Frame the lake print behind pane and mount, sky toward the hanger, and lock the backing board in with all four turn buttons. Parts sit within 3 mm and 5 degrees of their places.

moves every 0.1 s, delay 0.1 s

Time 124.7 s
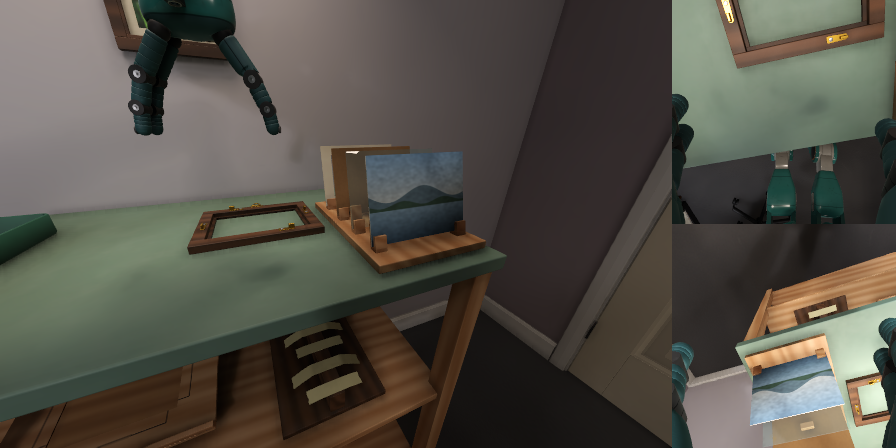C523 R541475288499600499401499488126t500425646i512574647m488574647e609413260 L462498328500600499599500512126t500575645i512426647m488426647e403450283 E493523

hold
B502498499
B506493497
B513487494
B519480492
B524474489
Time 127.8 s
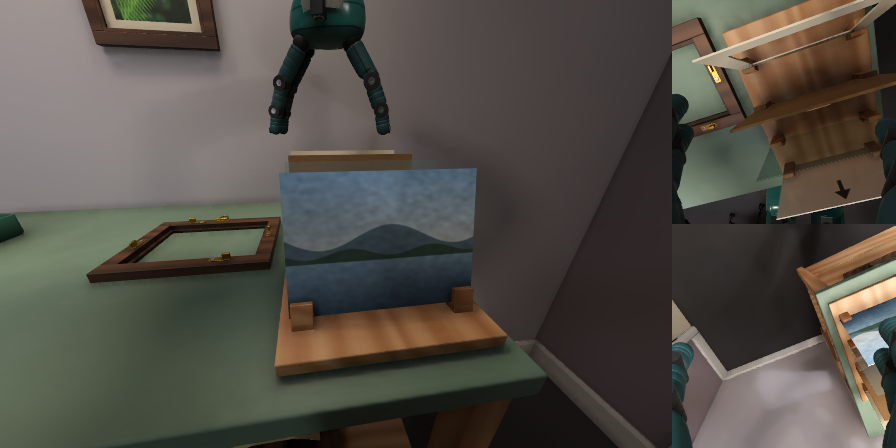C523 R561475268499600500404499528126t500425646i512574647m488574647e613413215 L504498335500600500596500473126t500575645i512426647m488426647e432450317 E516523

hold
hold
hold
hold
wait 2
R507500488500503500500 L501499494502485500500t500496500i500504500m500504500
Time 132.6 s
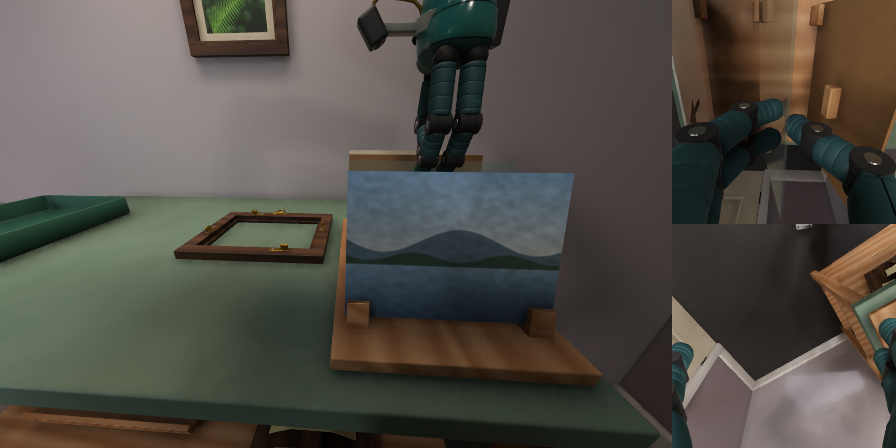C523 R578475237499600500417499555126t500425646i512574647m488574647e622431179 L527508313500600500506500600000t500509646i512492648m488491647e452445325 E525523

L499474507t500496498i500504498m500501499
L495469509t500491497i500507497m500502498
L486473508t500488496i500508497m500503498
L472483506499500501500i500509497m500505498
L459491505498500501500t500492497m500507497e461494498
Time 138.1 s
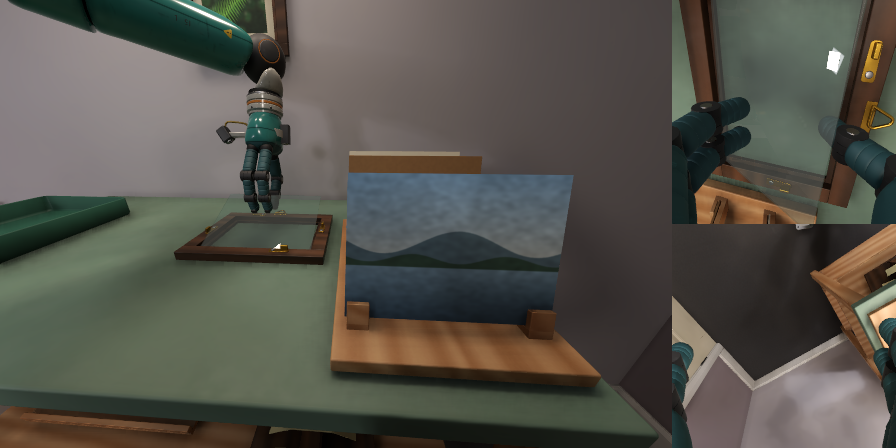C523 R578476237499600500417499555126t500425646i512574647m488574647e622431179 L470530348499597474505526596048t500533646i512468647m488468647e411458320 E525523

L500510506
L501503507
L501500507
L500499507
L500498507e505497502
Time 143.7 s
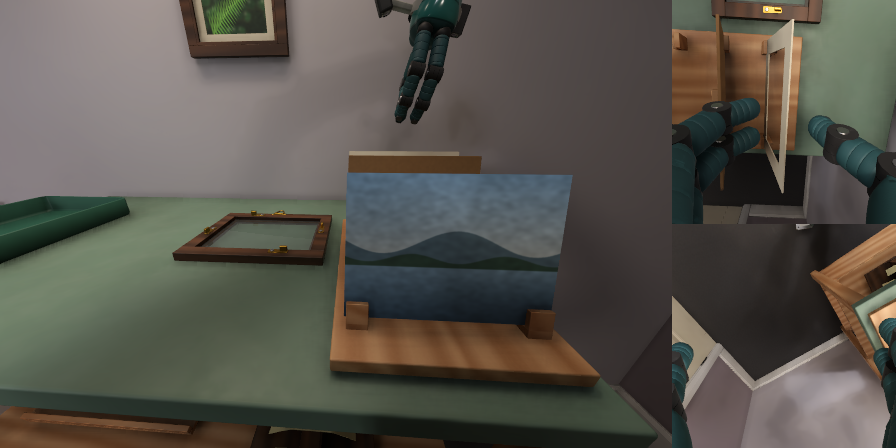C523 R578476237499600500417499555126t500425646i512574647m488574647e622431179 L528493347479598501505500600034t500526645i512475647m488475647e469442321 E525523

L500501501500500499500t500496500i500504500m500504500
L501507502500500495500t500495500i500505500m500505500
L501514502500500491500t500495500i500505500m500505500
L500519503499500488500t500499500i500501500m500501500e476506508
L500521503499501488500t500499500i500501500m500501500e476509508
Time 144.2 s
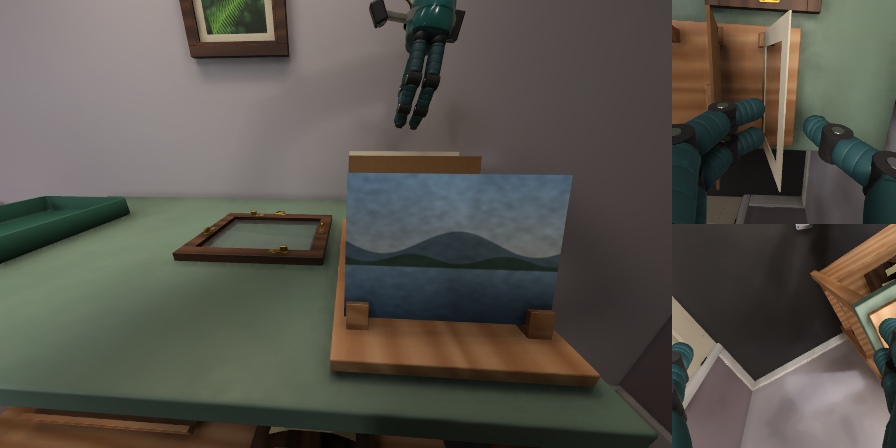C523 R578476237499600500417499555126t500425646i512574647m488574647e622431179 L528496348486599501505499600025t500522645i512479647m488479647e465444322 E525523

L501520501499500491500t500498500i500502500m500502500
L501520499499500494500t500499500i500501500m500501500
L500517499500500497500t500499500i500501500
L500515498
L500509498t500499500i500501500m500501500
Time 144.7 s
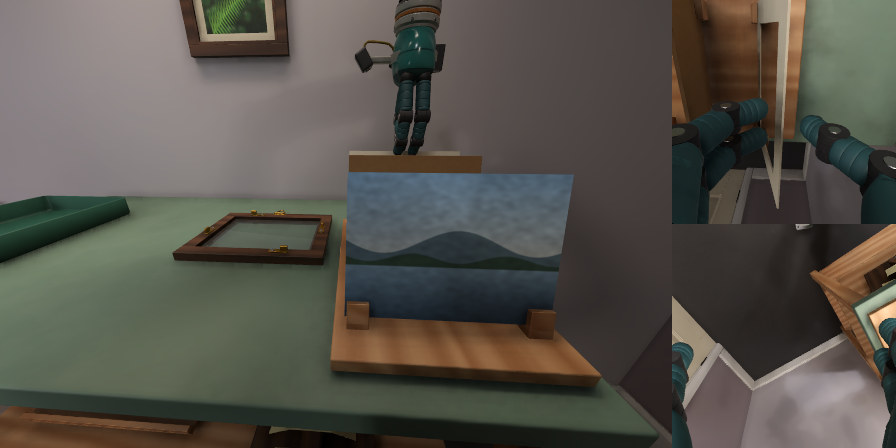C523 R578475237499600500417499555126t500425646i512574647m488574647e622431179 L529507348500600500506500600022t500520645i512481647m488481647e457449325 E525523

hold
hold
hold
Lt500496500i500504500m500504500
Lt500495500i500505500m500505500
Lt500495500i500505500
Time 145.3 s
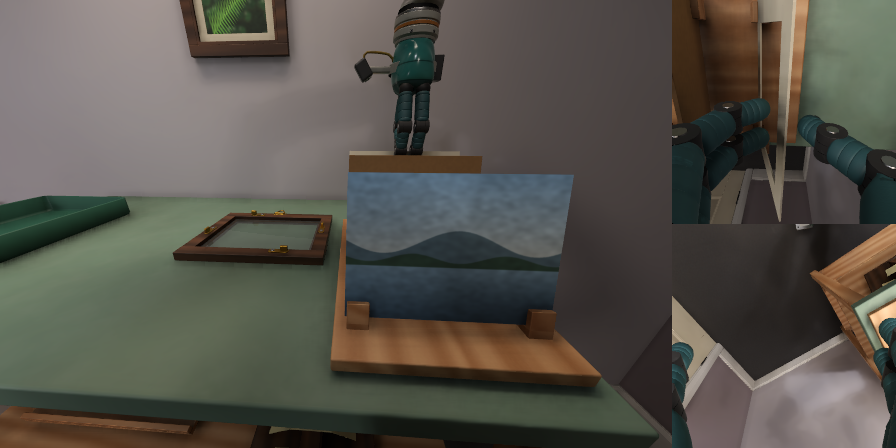C523 R578475237499600500417499555126t500425646i512574647m488574647e622431179 L529509347500600500506500600018t500518645i512483647m488483647e457450325 E525523

Lt500495500i500505500m500505500
Lt500495500i500505500m500505500
Lt500495500i500505500m500505500
Lt500495500i500505500m500505500
Lt500495500i500505500m500505500
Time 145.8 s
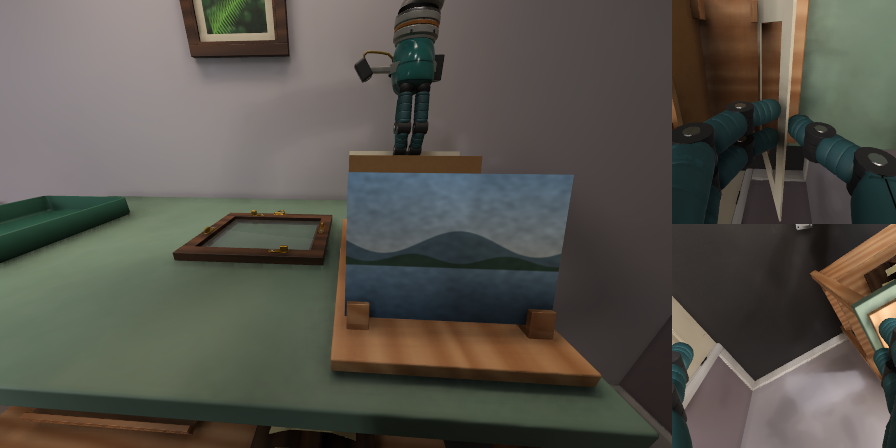C523 R578475237499600500417499555126t500425646i512574647m488574647e622431179 L529509347500600500506500600003t500510645i512490647m488490647e457450325 E525523

L500498500t500495500i500505500m500505500
L500489503t500498499i500502499m500501499
L500478506t500495497i500504497m500504498
L497472508t500492495i500507496m500506496
L492472508m500506497
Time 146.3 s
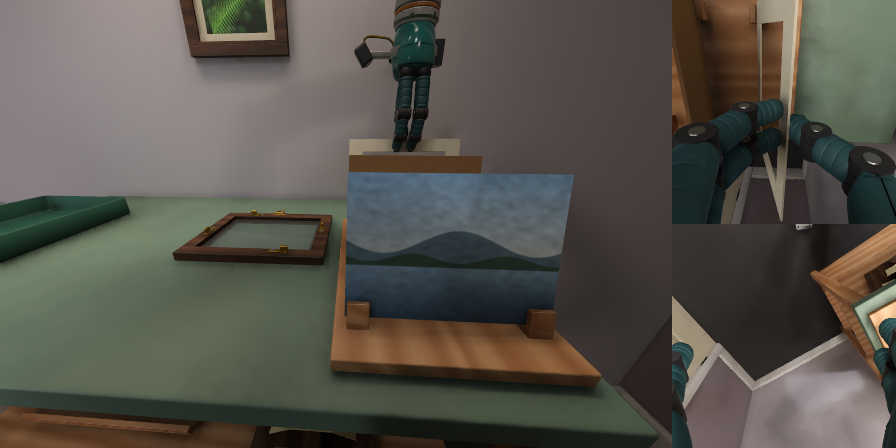C523 R578475237499600500417499555126t500425646i512574647m488574647e622431179 L529504349500600500506500600000t500509646i512492647m488492647e457448325 E525523

L480478507499500501500t500492496m500506497
L466487505498500501500m500506498
L455495505498500501500
L449499504498500501500i500507497
L448500503497500501500
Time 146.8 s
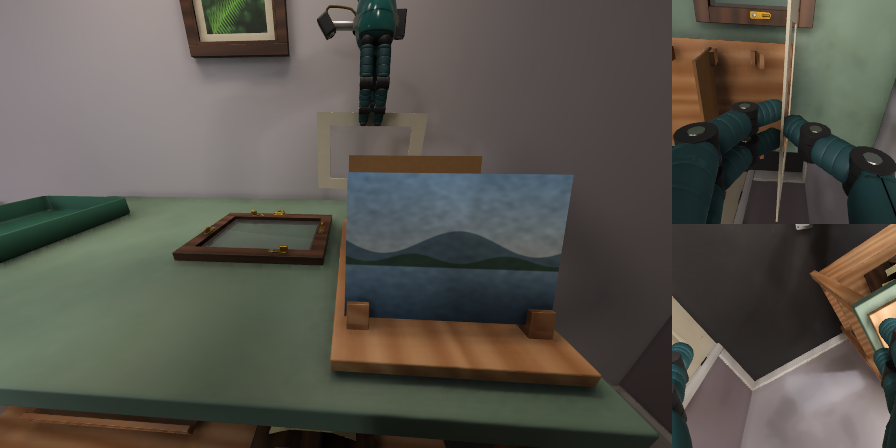C523 R578475237499600500417499555126t500425646i512574647m488574647e622431179 L515495352499600498506502600000t500507644i512493646m488493646e446444325 E525523

L448500502497500501500
L449501500496500502500
L451502495494500503500
L456503484492499503500
L461505475490499504500e470499490
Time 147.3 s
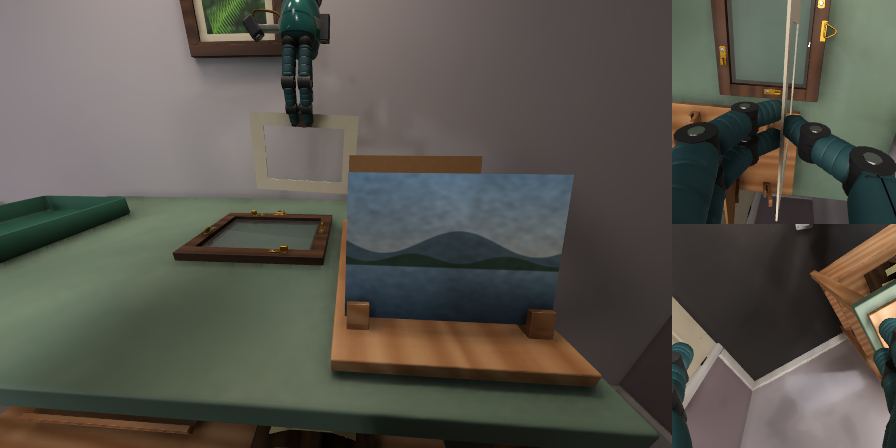C523 R578475237499600500417499555126t500425646i512574647m488574647e622431179 L487495352497600491505509599000t500507644i512493646m488493646e423444322 E525523

L466505472489500505500e476499489
L473505474490500504500e482499492
L485504484494500503500
L495500495
hold
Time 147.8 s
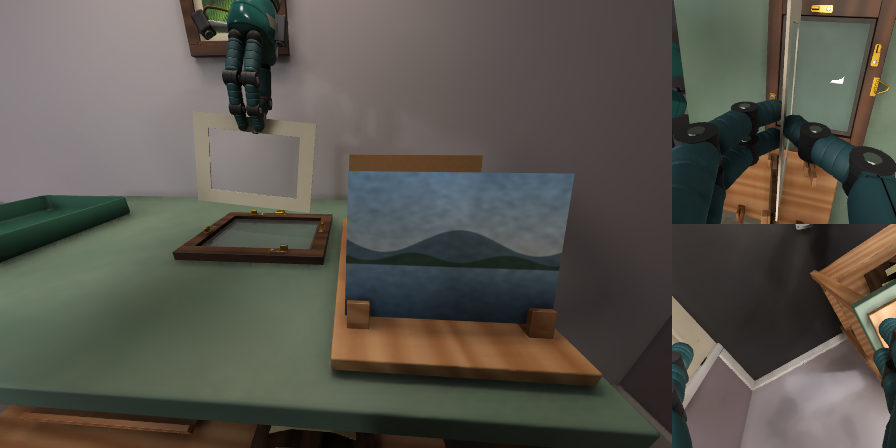C523 R578475237499600500417499555126t500425646i512574647m488574647e622431179 L471497339490596475504525597000t500507644i512493646m488493646e411444317 E525523

L500500501499500500500
hold
hold
L499511493
L498521486500499499500
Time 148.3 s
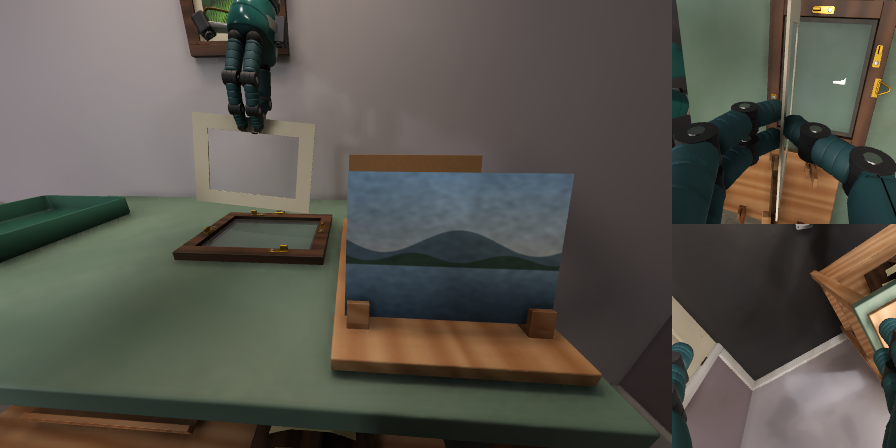C523 R578475237499600500417499555126t500425646i512574647m488574647e622431179 L471497339490596475504526597000t500507644i512493646m488493646e411444317 E525523

L498523486
L499520490
L500516494
L501512497
L502506499
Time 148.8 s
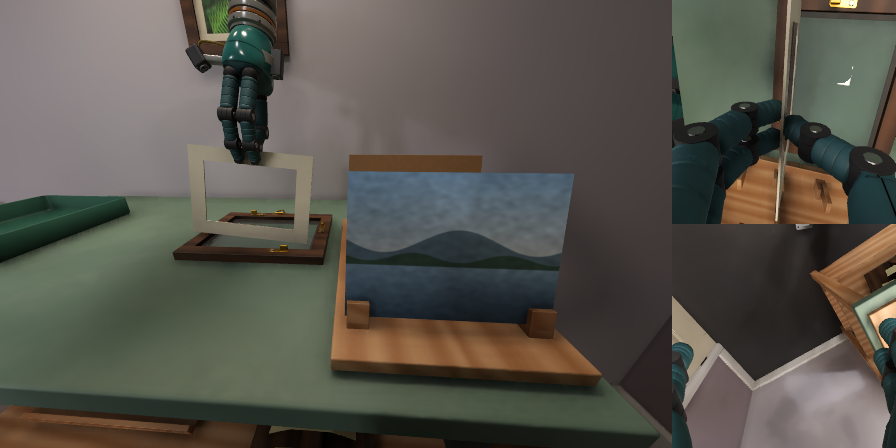C523 R578475237499600500417499555126t500425646i512574647m488574647e622431179 L470508333491596474503526597000t500507644i512493646m488493646e407447316 E525523

L504503499t500494498m500507497
L504501499500500499500
L503501500
L499502500500500497500
L495503499500500495500
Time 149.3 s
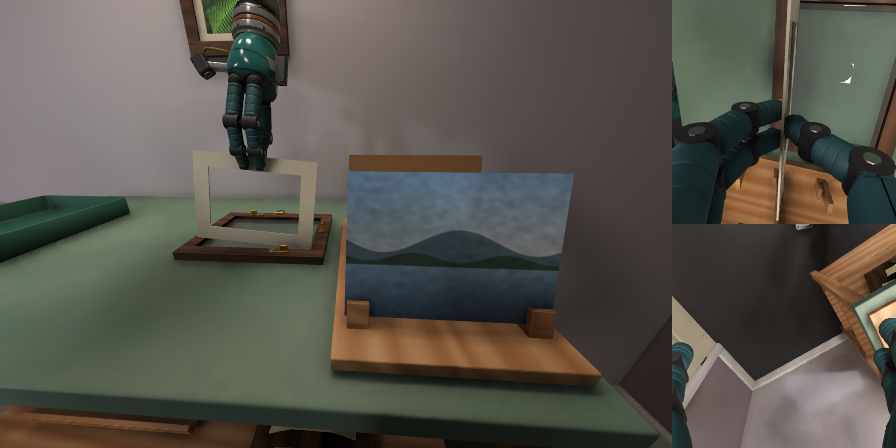C523 R578475237499600500417499555126t500425646i512574647m488574647e622431179 L472510333493596474503526597000t500507645i512493646m488493646e408448316 E525523

L493503498500500494500
L494503498500500495500
L496503498
L499501499
hold
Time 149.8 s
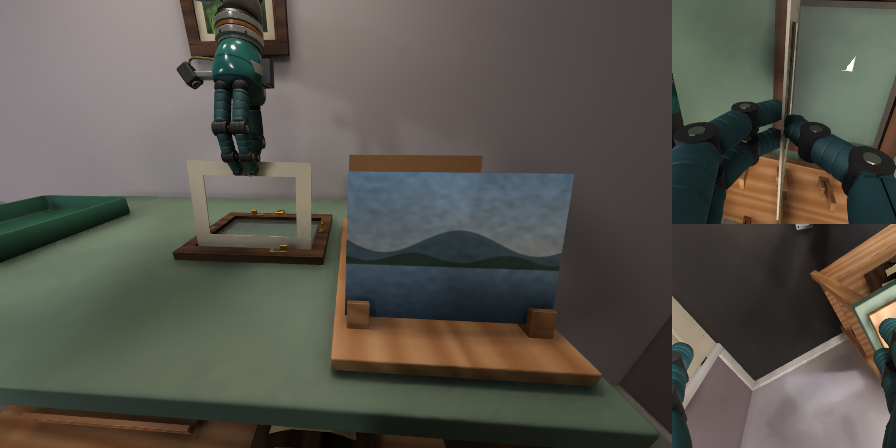C523 R578475237499600500417499555126t500425646i512574647m488574647e622431179 L469511332500597474505526597000t500507645i512493646m488493646e402448313 E525523

hold
L499501501t500497499i500503499m500503499
L499503502500501501500t500499500i500501500m500501500
L499505505t500502500i500498500m500498500
L500506509t500503500i500497500m500497500
L501508511t500504500i500496500m500496500
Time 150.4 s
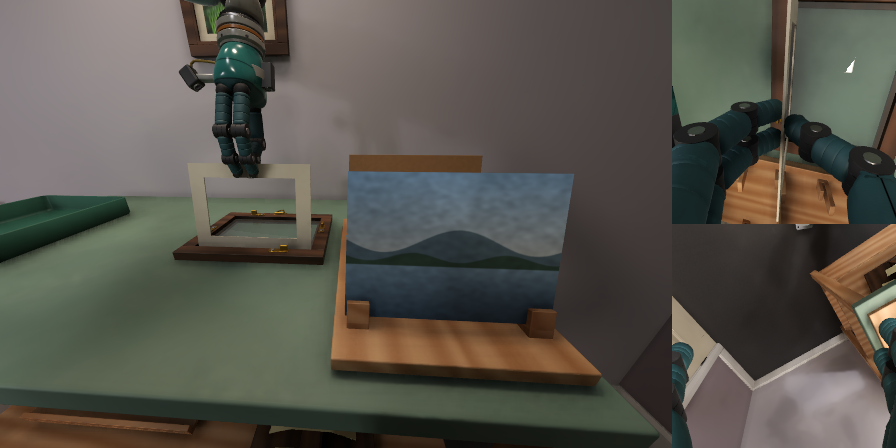C523 R578475237499600500417499555126t500425646i512574647m488574647e622431179 L469512333499597474506526596000t500508645i512492647m488492647e403449314 E525523

L501509513t500508500i500492500m500492500
L501510513t500516500i500485500m500485500
L501512514t500521500i500480500m500480500
L501515515
L501517515
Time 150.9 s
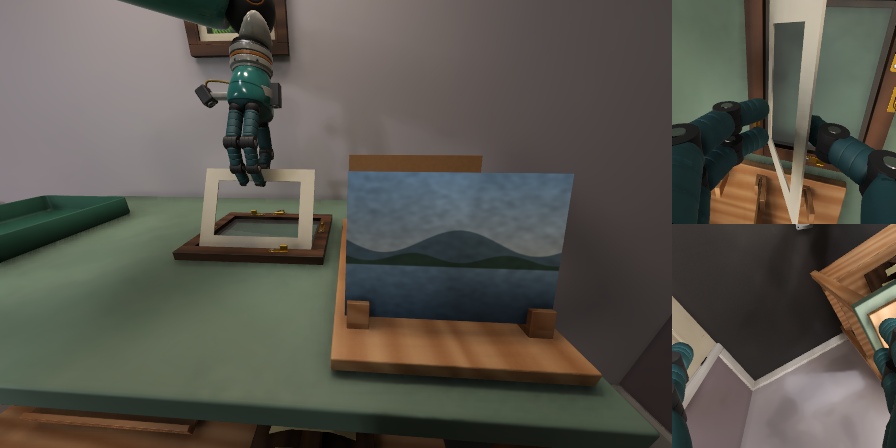C523 R578475237499600500417499555126t500425646i512574647m488574647e622431179 L469517340499597474506526596028t500524646i512478647m488478647e406451316 E525523

L501519514
L501520512i500498500m500498500
L500521509
L500521508e507506504
L500520506
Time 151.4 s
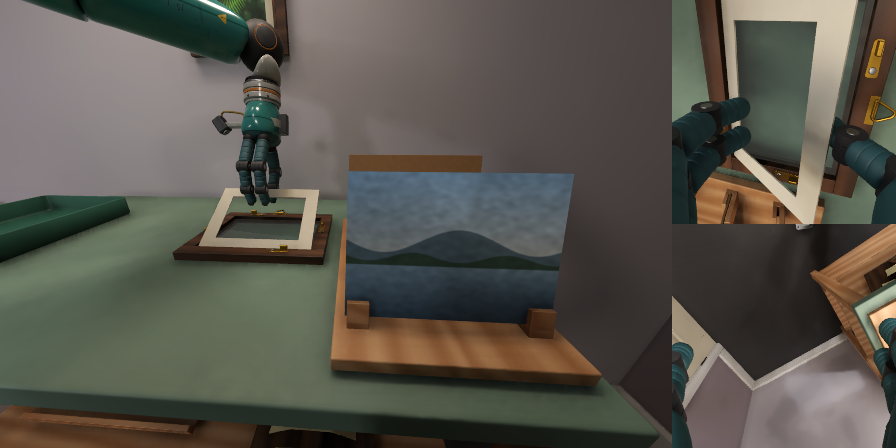C523 R578475237499600500417499555126t500425646i512574647m488574647e622431179 L470527346499597474506526596048t500533645i512468647m488468647e410456319 E525523

L501517506
L500511506
L500503507
L501500507
L501500507
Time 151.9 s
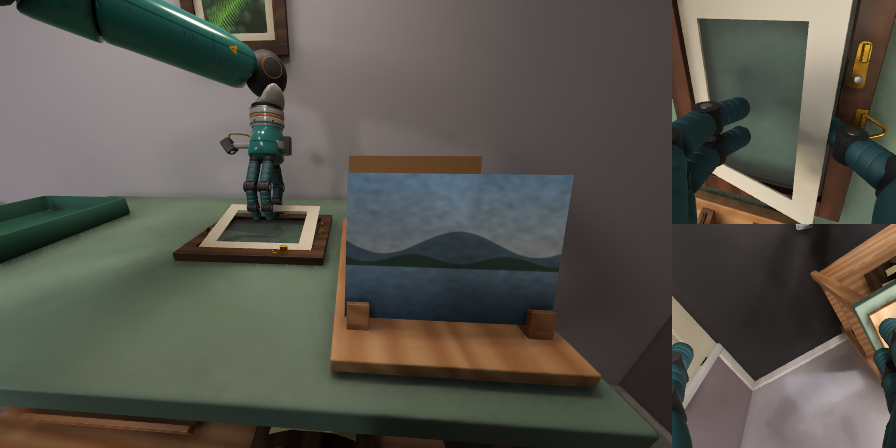C523 R578476237499600500417499555126t500425646i512574647m488574647e622431179 L470535350499597474506526596048t500533645i512468647m488468647e413459320 E525523

L501498506
L500495506
L500487506
L500482505
L500486503
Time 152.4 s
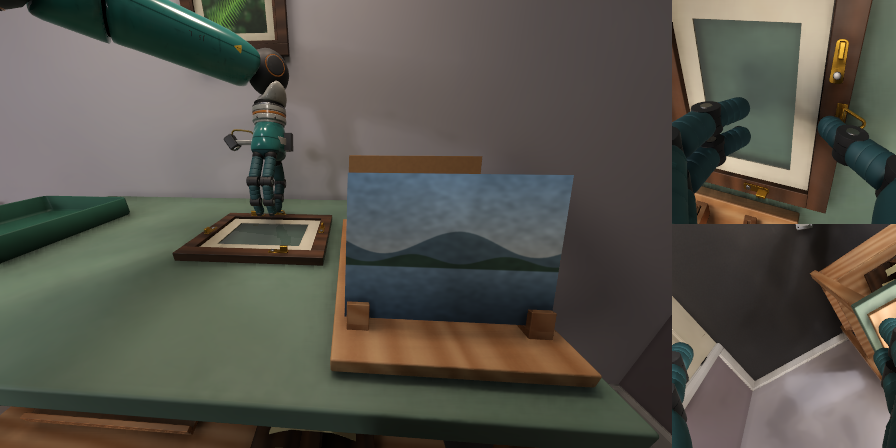C523 R578476237499600500417499555126t500425646i512574647m488574647e622431179 L470533353499597474506526596048t500533645i512468647m488468647e415459321 E525523

hold
hold
L500500500
L501497499500502500500t500496500i500504500m500504500
L504484496501514501500t500495500i500505500m500505500
L507470493503527501500t500495500i500505500m500505500
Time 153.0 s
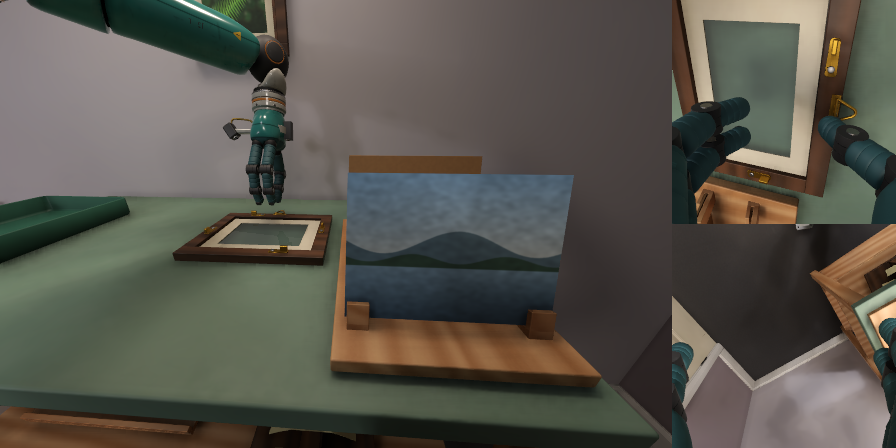C523 R578476237499600500417499555126t500425646i512574647m488574647e622431179 L470529354499597474506526596048t500533645i512468647m488468647e415458321 E525523

L510459491504537501500t500495500i500505500m500505500
L511454489504542501500t500497499i500503499m500503499
L512452487505544501500t500498500i500502500m500502500
L513455485505544500500t500497500i500502500m500502500e504478497
L517465481504544499500t500501500i500499500m500499500e506481498
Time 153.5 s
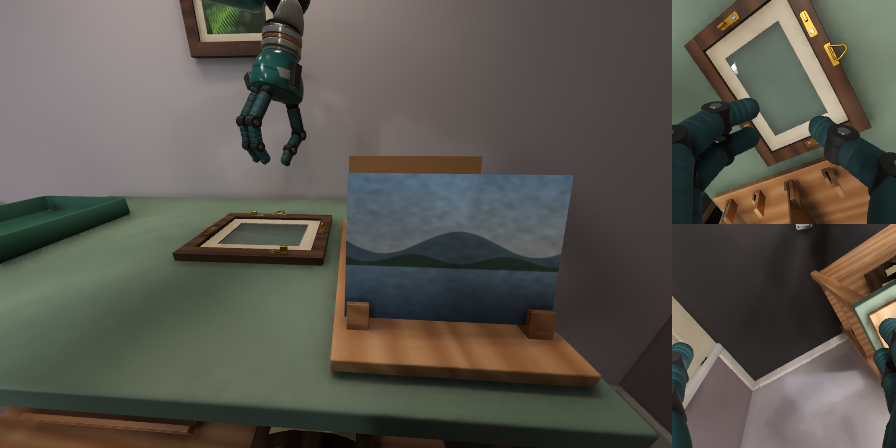C523 R578476237499600500417499555126t500425646i512574647m488574647e622431179 L475507349484598488566520573034t500526645i512475646m488475646e418449321 E525523

L523476475504544499500t500497500i500502500m500503500
L530487468504544498500t500501500i500500501m500500501
L534494464503544497500i500501500m500501500
L535498463502544496500t500501500m500499500
L535498463502544496500e514496504
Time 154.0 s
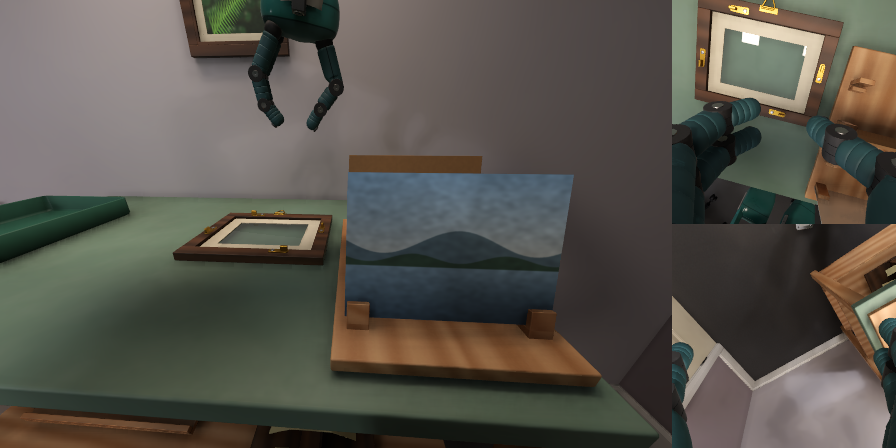C523 R578475237499600500417499555126t500425646i512574647m488574647e622431179 L487496337485599508599514510032t500525645i512476647m488476647e422443321 E525523

L535498463501544496500i500499500
L534498463500544495500i500499500
L534499464499544495500
L535498464499545495500
L535498465498544496500e523505505
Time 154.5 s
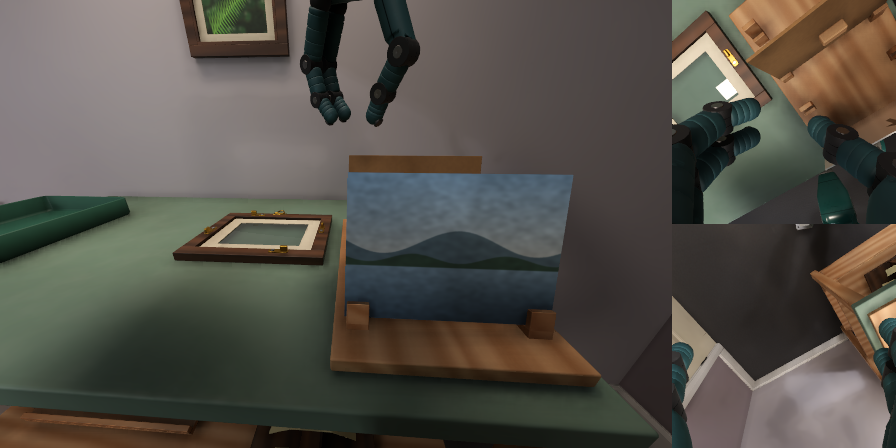C523 R578475237499600500417499555126t500425646i512574647m488574647e622431179 L508494316506599515569507428033t500526645i512476647m488475647e431443323 E525523

L534498465498543496500e525505504
L531498468498540496500e525506503
L527498474498534497500
L516500485498520498500
L505500495499507499500
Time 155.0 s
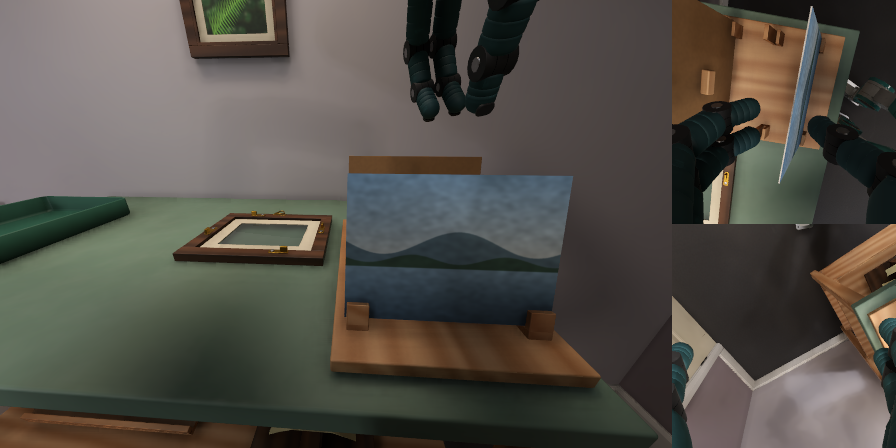C523 R578476237499600500417499555126t500425646i512574647m488574647e622431179 L526494298520598501501501400033t500526645i512475647m488475647e445446325 E525523

L500500500
hold
L500501501500500501500t500496500i500504500m500504500
L499507501500500505500i500505500m500505500
L499513502500500509500t500496500m500505500
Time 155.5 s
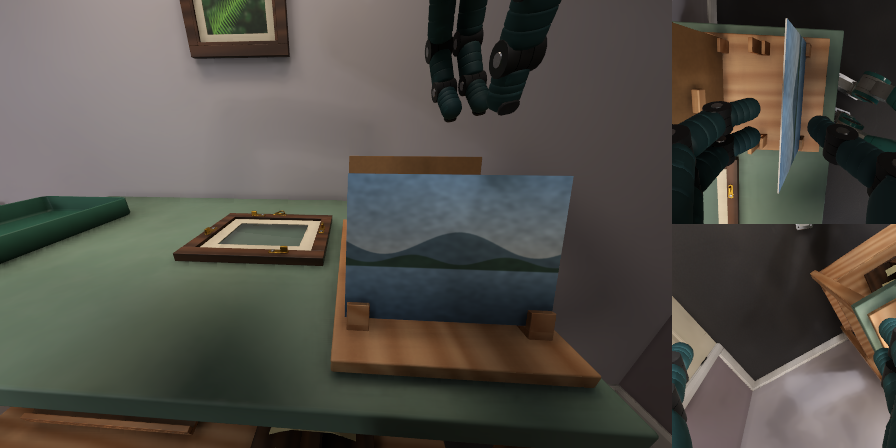C523 R578476237499600500417499555126t500425646i512574647m488574647e622431179 L527494296520598499494500400032t500525645i512476647m488476647e446447325 E525523

L499517502501500511500t500500501i500501500m500501500
L499520502501500512500t500496499i500503499m500503499
L499520501501500509500t500497500i500502500m500502500
L499519499500500505500t500497499m500502499
L499517498500500503500t500499500m500501500
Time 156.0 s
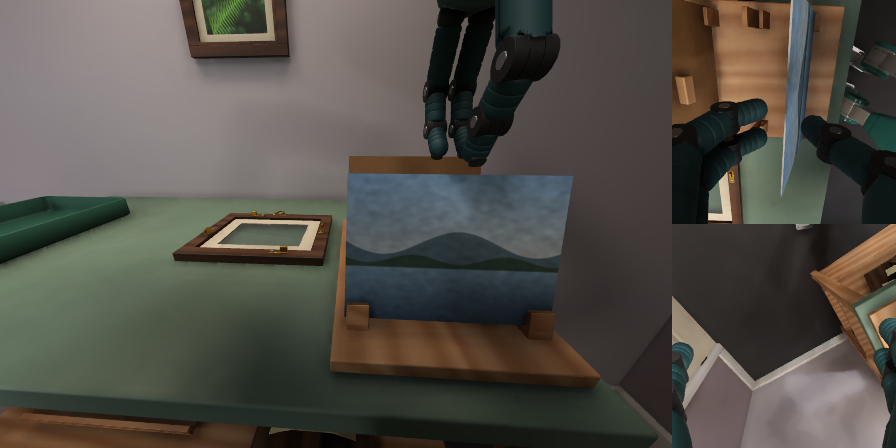C523 R578476237499600500417499555126t500425646i512574647m488574647e622431179 L526503297502600500494500400022t500520645i512481646m488481646e455449325 E525523

L500515498t500498500i500502500m500502500
L500509499t500501500i500499500m500499500
Lt500498500i500502500m500502500
Lt500501500i500500501m500500501
Li500500501
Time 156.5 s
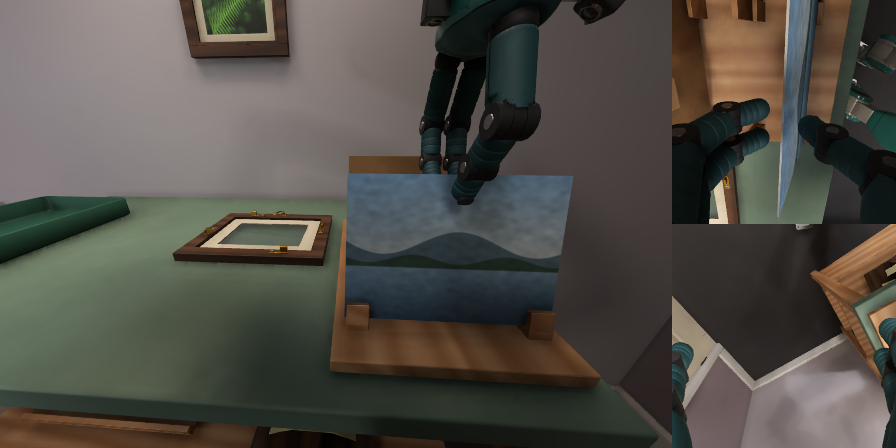C523 R578476237499600500417499555126t500425646i512574647m488574647e622431179 L526509296500600500494500400018t500518645i512482647m488483646e456453326 E525523

Lt500497500i500504500m500503500
Li500506500m500506500
Li500506500
Lt500496501i500506500m500505500
Lt500496501i500506500m500506500
Lt500496501i500506500m500506500
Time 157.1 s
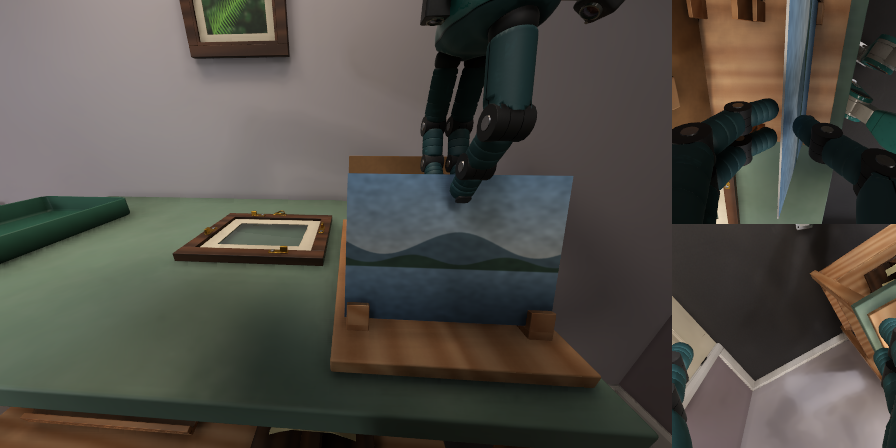C523 R578476237499600500417499555126t500425646i512574647m488574647e622431179 L526509296500600500494500400009t500514645i512489647m488488647e456452326 E525523

Lt500495500i500506500m500506500
Lt500494500m500505500
L500498500t500496499i500502499m500501499
L500488503t500496498i500504498m500503498
L500477506t500494496i500507496m500506497
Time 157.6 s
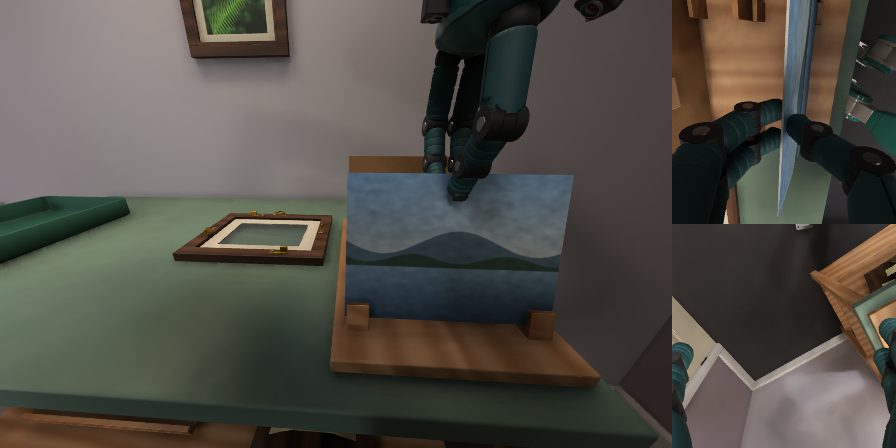C523 R578476237499600500417499555126t500425646i512574647m488574647e622431179 L526508296500600500494500400000t500509646i512493648m488493647e456452326 E525523

L496470508500499500500t500492496i500508496m500507497
L490471508e487482498
L476479507500498500500
L462489505501496500500
L451496505501495500500i500506498
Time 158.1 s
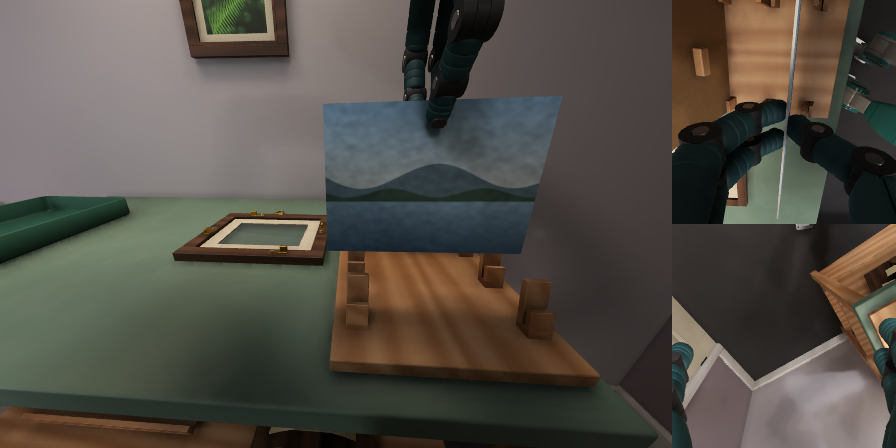C523 R578476237499600500417499555126t500425646i512574647m488574647e622431179 L521495300500600500496500400000t500509645i512495646m488495646e450445325 E525523

L446499504500495500500
L444500503500495500500
L445500503500494501500e440495484
L453500506501488501500
L463500509502479500500
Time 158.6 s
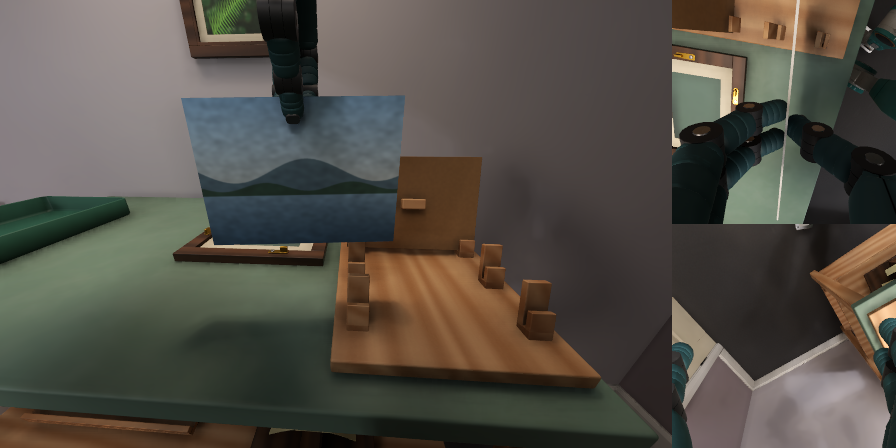C523 R578476237499600500417499555126t500425646i512574647m488574647e622431179 L490494302501600501508501400000t500509645i512495646m488495646e420444320 E525523

L476502513502467501500
L487501517503457501500
L493500519504452501500
L494500519504450502500e502495499
L495500520504450503500e505494501
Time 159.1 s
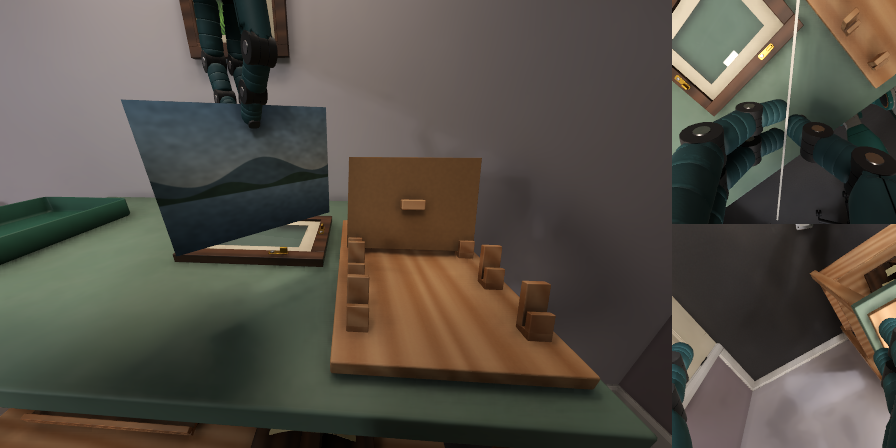C523 R578476237499600500417499555126t500425646i512574647m488574647e622431179 L480495310497600506564506424000t500509645i512495646m488495646e407443314 E525523

L495500520503450503500
L495500520503450503500
L495502519502450504500
L495501520501449504500
L495501520500450504500e504499502
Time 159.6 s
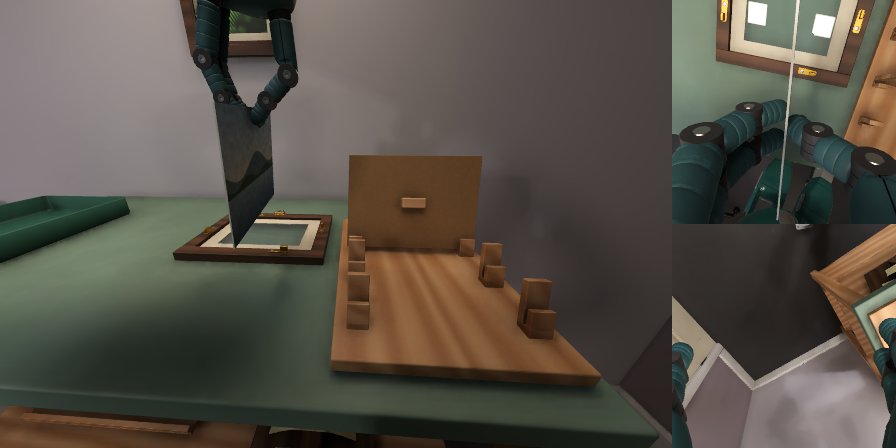C523 R578475237499600500417499555126t500425646i512574647m488574647e622431179 L477495321485599502598515516000t500509645i512495646m488495646e410441316 E525523

L494501520499450504500e503498501
L494500520499450504500
L494501521498450504500
L493503522497451504500
L493505522498457503500
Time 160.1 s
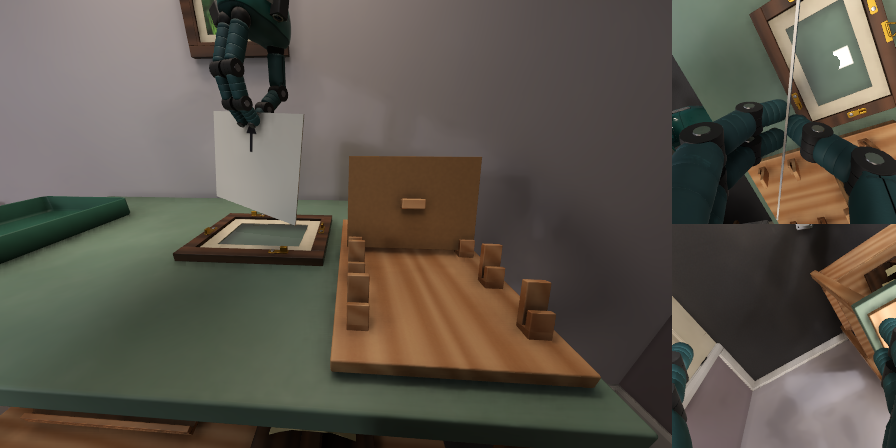C523 R578476237499600500417499555126t500425646i512574647m488574647e622431179 L473496332484597483543523587000t500509645i512495646m488495646e412442317 E525523

L494507519498465502500
L496505512499479501500
L498502504
hold
hold
